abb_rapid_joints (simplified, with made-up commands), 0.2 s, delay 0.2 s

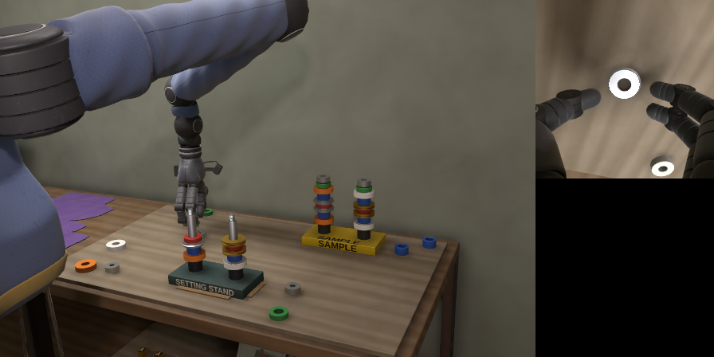R joints 100 19 -120 94 -64 9 -27, 782 -45 66, -3 0 -100, -98 -20 3, 58, tips 0 -41 166, 15 40 167, -15 40 167. Torso joints 784. Base. Camera -484 -818 612, 88 38 -29, 38 -92 -5
MoveAbsJ [100.0,18.7,-119.9,93.6,-63.6,9.1,-27.3], v10, fine, tool0;
g_MoveTo 58.2;
Set_thumb [0.0,-41.0,166.5];
Set_index [15.2,39.7,167.3];
Set_middle [-15.2,39.6,167.3];
Set_torso [784.3];
Set_base [0.0,0.0,0.0];

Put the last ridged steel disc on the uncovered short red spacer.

MoveAbsJ [98.2,18.5,-120.4,92.5,-62.6,7.7,-27.9], v150, fine, tool0;
g_MoveTo 57.9;
Set_thumb [0.0,-41.1,166.4];
Set_index [15.2,39.7,167.4];
Set_middle [-15.2,39.8,167.1];
